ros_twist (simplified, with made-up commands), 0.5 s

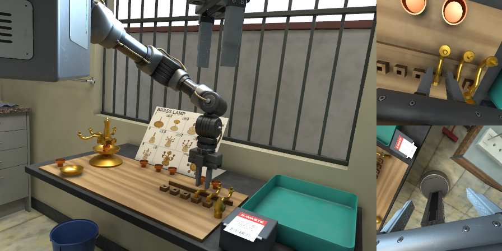R 350 -165 466, 0 0 -100, 0 -100 0, 110. L 504 290 66, 0 0 -100, 70 -72 0, 26. Camera 215 -570 437, 24 95 -18, 97 -23 8

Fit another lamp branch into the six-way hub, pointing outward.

right_twist: {linear: {x: 0.000, y: 0.000, z: 0.000}, angular: {x: 0.00, y: 0.00, z: 0.00}}
right_gripper: {position: 0.110}
left_twist: {linear: {x: 0.000, y: 0.001, z: -0.056}, angular: {x: 0.00, y: 0.00, z: 0.00}}
left_gripper: {position: 0.026}
